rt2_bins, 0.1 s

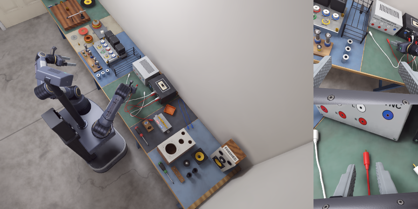R 547 8 56, 68 27 -68, 37 -93 0, 32. L 209 358 388, 76 -24 -61, -5 -95 31, 110. Base. Camera -70 -846 1779, 34 30 -89, 72 -69 4

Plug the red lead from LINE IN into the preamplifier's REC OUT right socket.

0 134 130 123 128 128 128 189 128 128 128 128 128 128 0 128 128 128
